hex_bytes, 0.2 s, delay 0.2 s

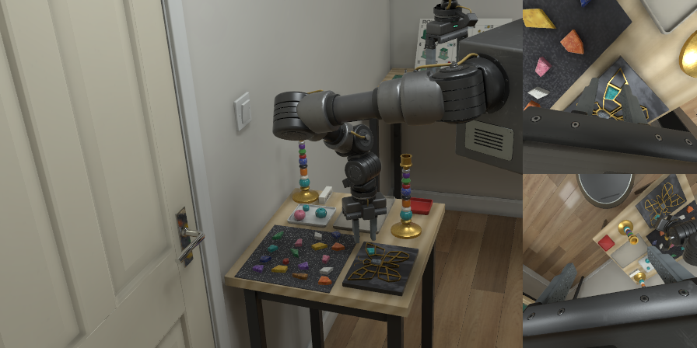R 434 504 1648, 0 100 0, -78 0 -63, 110. L 198 938 1550, 0 100 0, 99 0 16, 35. Camera 989, -4 42 91, 100 9 0

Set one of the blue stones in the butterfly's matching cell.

8008008008008008000009D675C80D7FD7F96A0AF6
